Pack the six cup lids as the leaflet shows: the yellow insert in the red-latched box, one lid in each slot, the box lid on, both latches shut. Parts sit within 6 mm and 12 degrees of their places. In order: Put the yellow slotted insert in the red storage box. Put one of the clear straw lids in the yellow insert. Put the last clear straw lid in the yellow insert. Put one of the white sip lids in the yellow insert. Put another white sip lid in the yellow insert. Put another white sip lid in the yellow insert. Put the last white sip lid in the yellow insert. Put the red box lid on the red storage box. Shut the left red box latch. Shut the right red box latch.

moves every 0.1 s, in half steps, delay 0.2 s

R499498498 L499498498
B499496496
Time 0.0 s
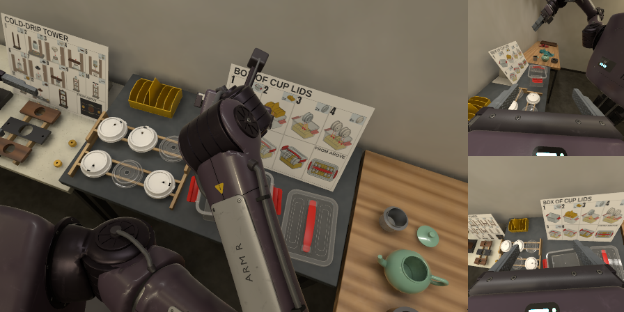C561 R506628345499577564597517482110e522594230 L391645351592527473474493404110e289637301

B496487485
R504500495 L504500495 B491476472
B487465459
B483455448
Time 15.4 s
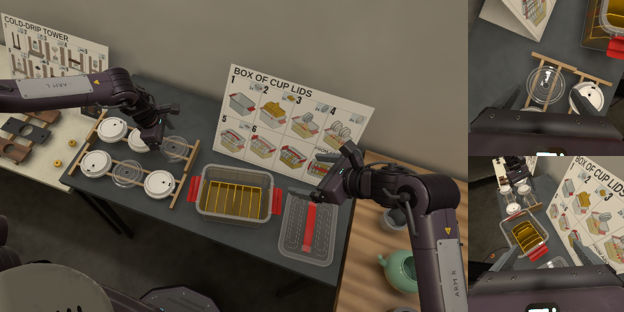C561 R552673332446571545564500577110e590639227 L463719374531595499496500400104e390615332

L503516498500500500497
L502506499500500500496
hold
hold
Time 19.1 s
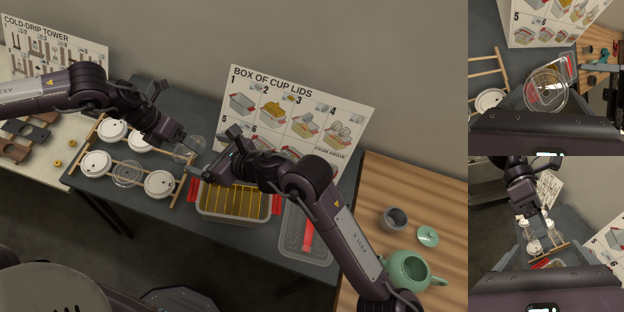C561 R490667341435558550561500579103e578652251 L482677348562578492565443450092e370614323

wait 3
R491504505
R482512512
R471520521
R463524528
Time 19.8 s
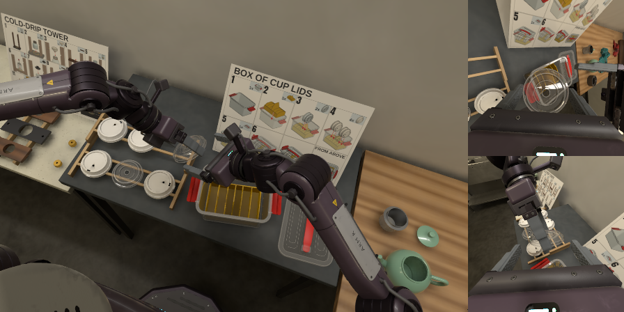C561 R488668342435558550561500579103e576653253 L482677348562578492565443450092e370614323

R463526528
R469522522
R480514513501500502500
R491508505501500502497
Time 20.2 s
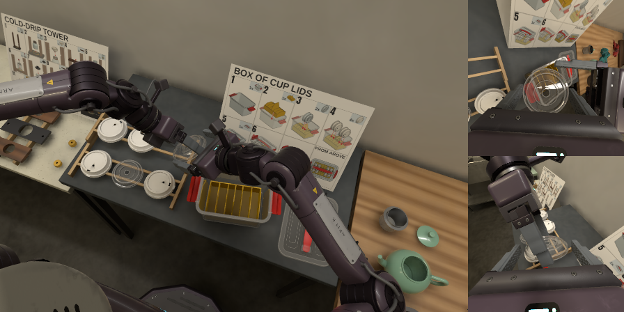C561 R479674349435557550561500579103e571656260 L482677349562578492565443450092e370614323

R497502499
R499500498
hold
R501498497500500500497
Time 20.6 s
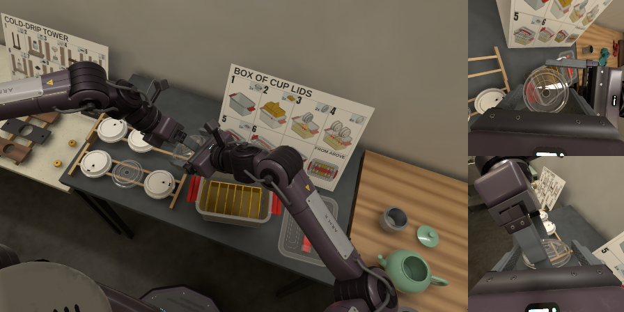C561 R479675350435557550561500579100e570657260 L482677348562578492565443450092e370614323

hold
R501498497502500499497
hold
R501498497500500500497
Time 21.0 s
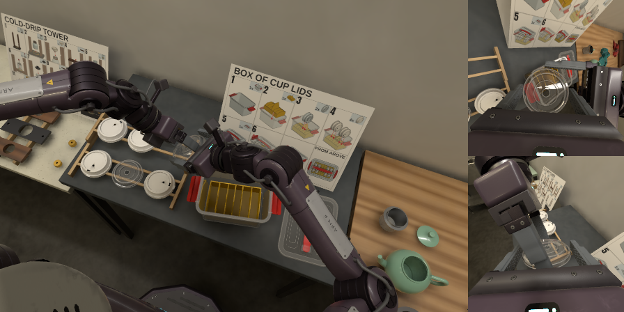C561 R479675350435557550561500579095e570657260 L482677348562578492565443450092e370614323

hold
L501500497500500500516
hold
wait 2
R501498497500500500497 L499496498
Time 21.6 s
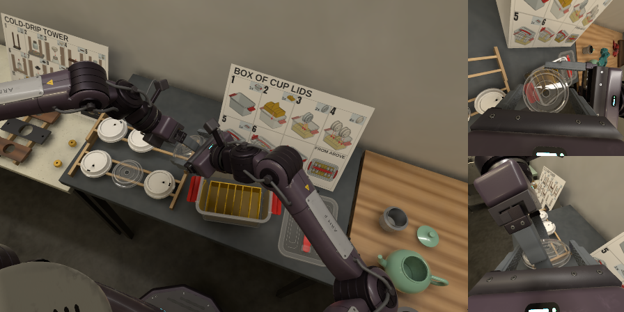C561 R479675350435557550561500579094e570657260 L482677348562578492565442450104e370614323

R503496496 L492484502
R507494492 L484472509
R516492487494504501500 L466460517504504503500
R524490482482512505500 L445456524509512504500
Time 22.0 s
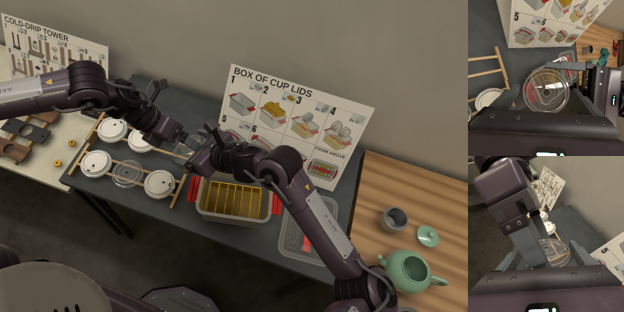C561 R479675350435557550561500579093e570656260 L480675349562578492565443450108e368613322

R533496477464528509500 L421476523520524507500
R539506476447544511500 L403504520530536513497
R540512478436556513497e498470524 L396534515532544516500
R539516480429564512500e508440530 L396556510533548518500
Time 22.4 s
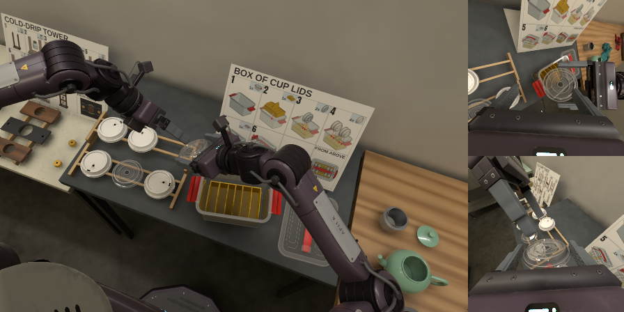C561 R485674346440564548572518567092e572654260 L466669355558581493559452436108e362612316

R541520479431570511500e515408531 L403574504533548518500
R543520478433576508500e515402523 L411586497530548517500
R542518477438580505500e505402522 L423594493526546518500
R542516477444582502500e494402526 L432598490523542517500
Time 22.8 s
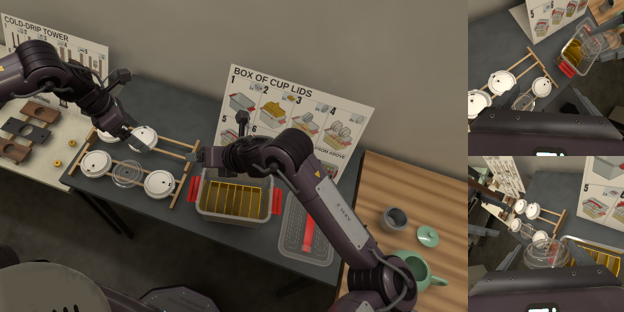C561 R494678342454581536588546507092e574637265 L444683357545589496535478409105e355615310

R545516477448586497500e488406523 L442600487519538514500
R542516477451588495500e478406522 L451594486516534512500
R542516477457590492500e469410522 L465570490510526510500
R543514478463590486500e460416522 L479544491507516508500
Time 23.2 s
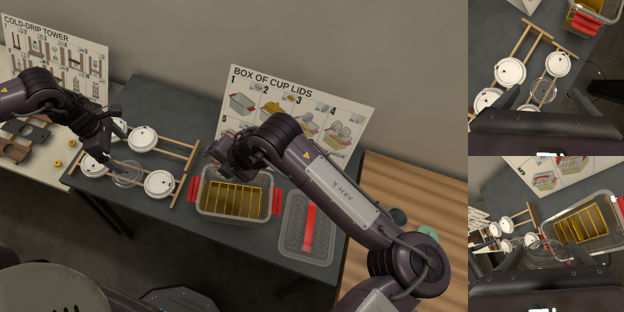C561 R504683337476595520563531429091e572616270 L428707355533595498503497400105e353619307

R542514477469588485500e453424522 L491520496505508504500
R538512479473580485500e452436520 L498504497
R530508483481562486500e458458519
R518504488490540490500e468474513
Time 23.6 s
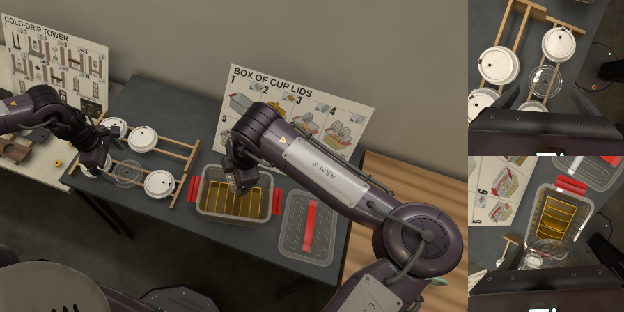C561 R512686333493599507513508401091e563599274 L425714354529596498495500400105e353620308

R509502492494520494500e482488508
Re491496505
hold
hold
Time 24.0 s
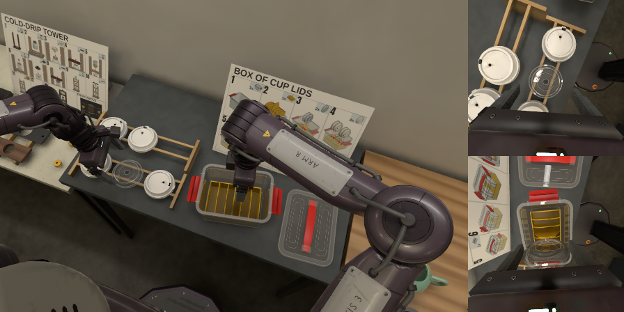C561 R516687331500600500486500401091e559595275 L425713354529596498496500400105e353620308

R504518495 L501502497
R509540495 L503508498
R507562496501500502500 L505516497
R503574498 L507524496
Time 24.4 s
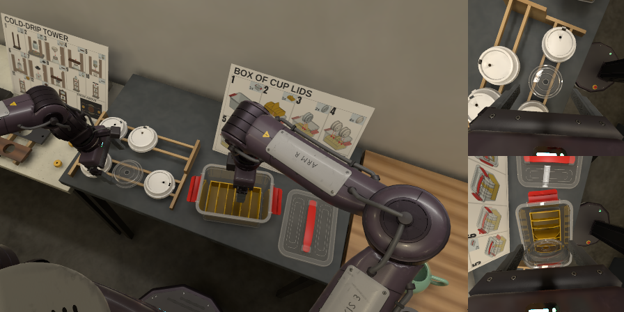C561 R516691331500600500487500401091e560598276 L425714354529596499496500400105e354620308

R501574497 L510530497
R501568497e491532517 L510532497
R498556497 L508532498
R496542497 L508528498
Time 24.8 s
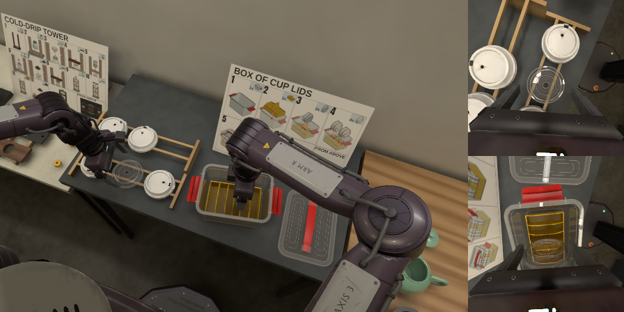C561 R517709331500600500487500401091e560606279 L427722354529596498496500400105e356621311

R498538497 L507524496
R499536498 L507522496
R499530498 L505516497
R501522497 L505512497
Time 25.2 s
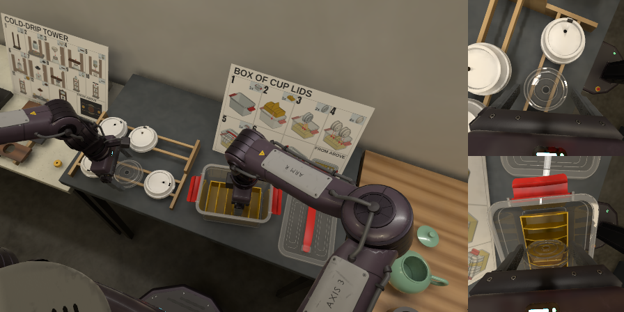C561 R516717331500600500487500401091e558611281 L429727354529596499496500400105e358623314

R501516497 L503508498
R501514497500500500507 L503504498502500499497
R501510497 L501500497502500499496
L501498497500500500500
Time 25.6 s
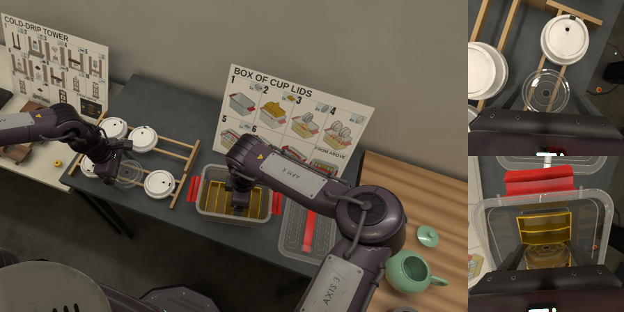C561 R516721331500600500487500401091e558614282 L429730354529596499496500400105e359623314

L501498497
hold
L501498497500500500497
hold
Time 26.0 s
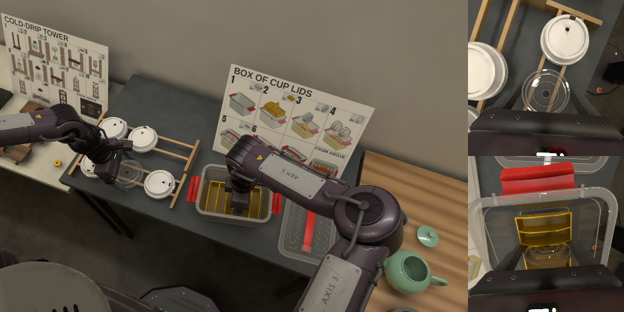C561 R516722331500600500487500401098e558615282 L429730354529596499496500400101e359623314

L501498497500500500497
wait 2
R501496497
R501484497 L501494497500500500497
R501472497 L501488497
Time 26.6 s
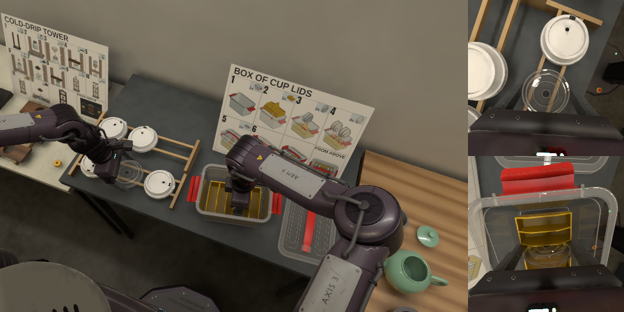C561 R516722331500600500487500401098e558614282 L429730354529596499496500400096e359623314

R503468496 L501478497
R502476495 L501470497
R501496497 L501462497500498500500
R501516497 L503454498
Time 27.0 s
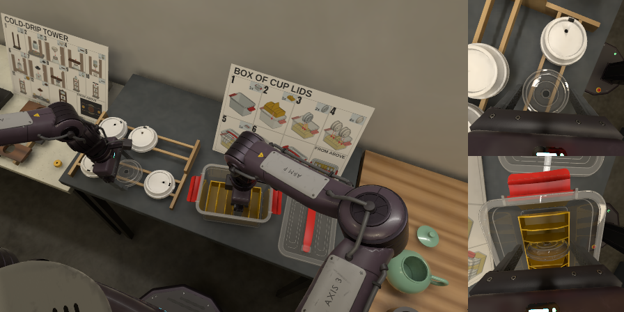C561 R516716331500600500487500401098e559611281 L429725354530596499496500400094e358622313

R501526497 L508448498497494499500
R502520499 L510444497495490496497
R501500497 L516440496493486495500
R501474497e499482498 L521438493490480494500
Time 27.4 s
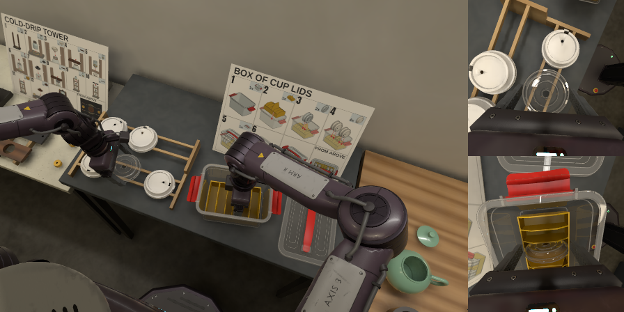C561 R516720331500600500487500401098e558614282 L431715354531595498500498400094e355621310

R501442497503494501500e504462491 L528438493489476492500
R498418497505484504500e511454482 L536438494488474491500
R491412500510464510500e522450469 L542442493485472490500
R487420505518440513500 L546444493483472491500
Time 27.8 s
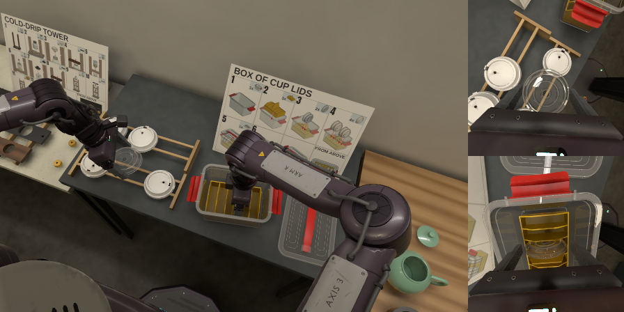C561 R515709331498600502493502400098e560607279 L436701353537593497518489402093e355618309

R482436508527422515500 L548446492483472491500
R477450508531412515505 L552450491483470491500
R474460507536408512500e534484458 L557456491482472489500
R471462509543408511506e530488460 L560460492482472489500
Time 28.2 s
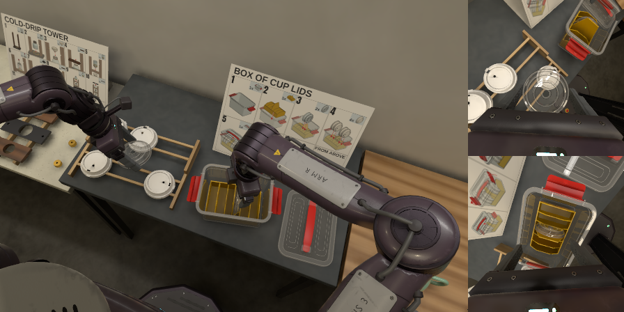C561 R512696333485598514538518409098e568599269 L445691352544590494535477409093e356617311

R469458510550412507500e528490459 L562464493482472492500
R469456510554414502500e525496463 L564468492482474492500
R466456510558416497500e523500467 L566474491482476492500
R466454510562420495500e520502470 L568478490482476492500
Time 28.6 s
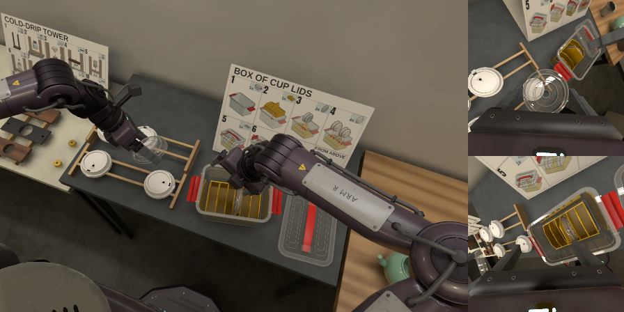C561 R505687336465589529583544464104e574596260 L459683351551585492552462423093e361615316

R465450511566424491500e518502474 L566482491482478492500
R465448511569428489500e515502478 L560486492484480493500
R466450510571434488500e511504482 L551488492487482493500
R468454509568444487500e513514486 L542490493490486494500
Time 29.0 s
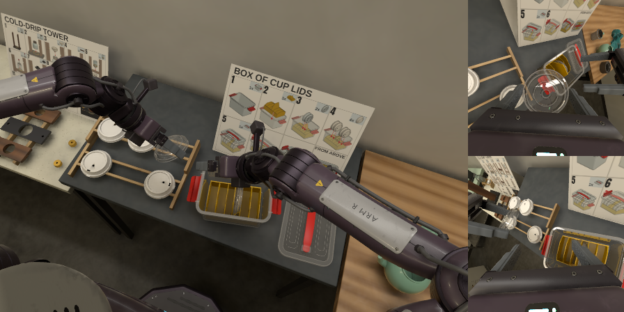C561 R497676338448574542584537539104e578596253 L473678349558581490561449440093e367615321

R475462505551458490500e514526492 L528494493494492497500
R486476503535474492500e510522497 L519496496495496498500
R494488501519488496500 L508498498497498499500
L501498497
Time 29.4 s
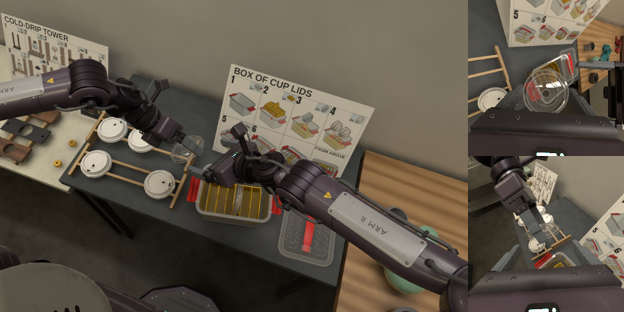C561 R491667341436559549563504577104e581599251 L482677348561579490565443449093e371615324

hold
hold
R493504504
R484512512
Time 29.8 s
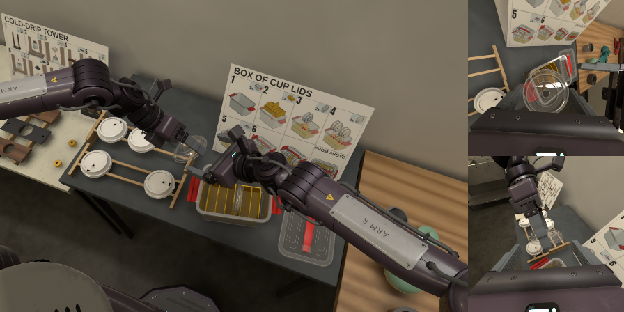C561 R491667341435557550561500579104e581599250 L482677348561578489565442450093e371615324

R472522520
R464530525497500499500
R464530525
R468524520
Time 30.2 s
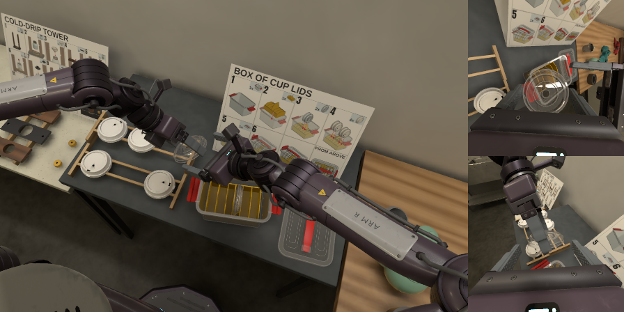C561 R486671344435557550561500579104e577601259 L482677348561578489565443450093e371615324

R479516512
R490508506501500502497
hold
hold
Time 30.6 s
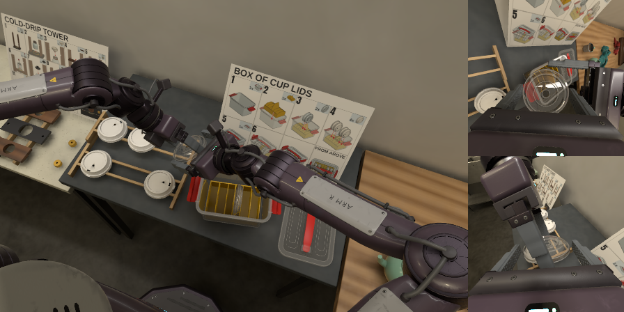C561 R480676349435558549561501579104e574604265 L482677348561578489565442450093e371615324

hold
R501498497500500500497
hold
R501500497502500499497
